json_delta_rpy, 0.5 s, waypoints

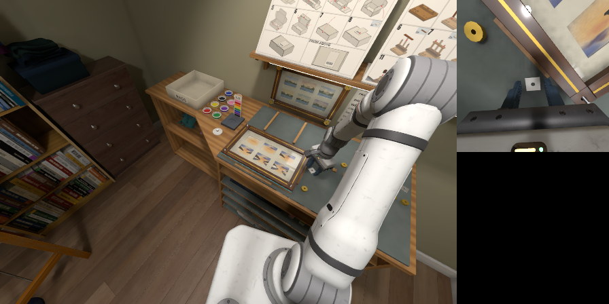R 533 -87 843, 0 0 -100, 82 57 0, 42. Base. Camera -4 173 1526, 59 19 -78, 30 -95 0

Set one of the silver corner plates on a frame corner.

{"arm": {"position": {"x": 0.1, "y": 0.1, "z": -2.2}, "rotation": {"roll": 0.1, "pitch": -0.6, "yaw": 0.0}, "grip": 0.17}, "base": {"forward": 0.1, "left": 0.0, "turn_left": 0.0}}
